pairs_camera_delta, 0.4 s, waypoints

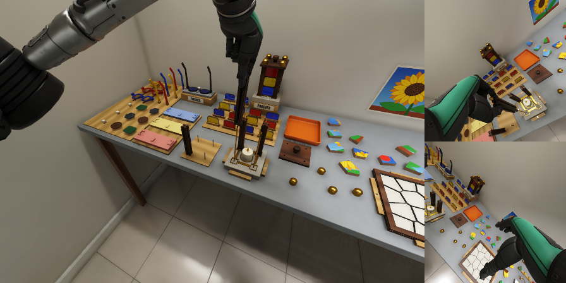R 411 -104 160, 3 73 68, 16 -68 72, 96, tips 15 -12 123, 21 106 124, 4 106 125, -13 107 122, -28 104 102. L 72 -141 379, -1 74 67, -43 60 -68, 4, tips 15 -33 124, 16 -59 125, 6 -45 62, -10 -43 55, -22 -42 51. Base. Head 9 33. Camera 461, -3 -73 -68

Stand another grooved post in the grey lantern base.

R: position x=+0 y=+0 z=+0 | L: position x=+1 y=+8 z=+7 grip=-4 thumb thumb_x=+2 thumb_y=-19 thumb_z=-7 index index_x=+3 index_y=+18 index_z=-7 middle middle_x=+0 middle_y=+0 middle_z=+0 ring ring_x=+0 ring_y=+0 ring_z=+0 little little_x=+0 little_y=+0 little_z=+0 | base forward=+0 left=+0 turn_left=+0.0
